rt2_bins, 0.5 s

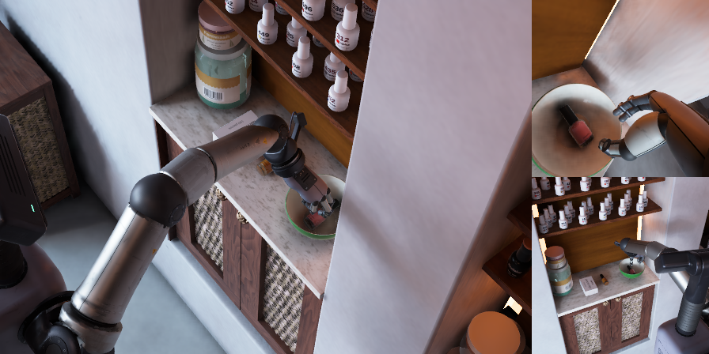R 619 -125 115, 11 6 -99, 18 -98 -4, 38, tips 13 14 104, 20 65 106, 5 65 105, -8 34 55. Camera -75 -774 1587, 37 42 -83, 78 -63 3

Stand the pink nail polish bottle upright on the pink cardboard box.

0 133 128 127 131 119 115 134 128 128 128 128 128 128 128 128 128 128 128 128
